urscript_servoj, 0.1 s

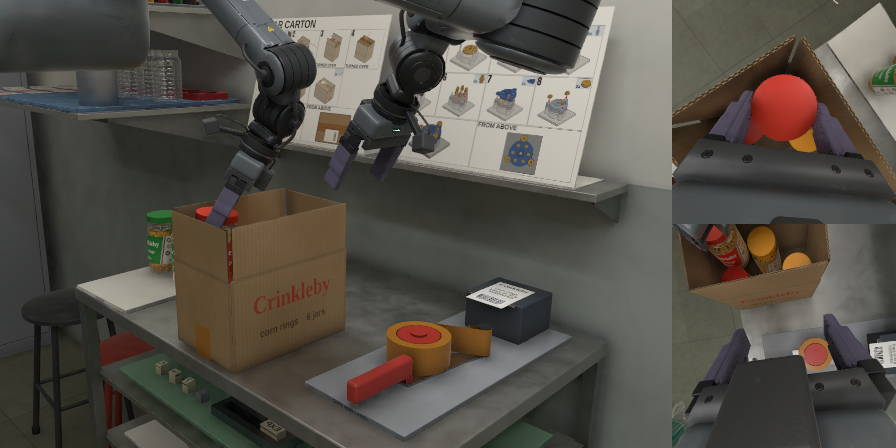R joints 62 51 -68 110 -68 0 58, 456 -129 331, 5 53 -85, 100 -10 0, 94. L joints 100 -6 -136 90 -68 30 127, 368 105 242, -32 40 -86, 77 64 0, 72. Torso joints 663. Base. Camera -354 -757 525, 74 62 -26, 64 -77 1
servoj([1.0834, 0.8962, -1.1880, 1.9213, -1.1799, 0.0065, 1.0076]) # right
rq_move(0) # right
servoj([1.7386, -0.0979, -2.3703, 1.5708, -1.1850, 0.5196, 2.2125]) # left
rq_move(60) # left
set_torso([0.663])
set_base([0.000, 0.000, 0.0000])

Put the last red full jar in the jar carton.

servoj([1.0813, 0.8970, -1.1890, 1.9196, -1.1781, 0.0060, 1.0044]) # right
servoj([1.6004, -0.0167, -2.3333, 1.5536, -1.1773, 0.3246, 2.1974]) # left
rq_move(81) # left
set_torso([0.664])
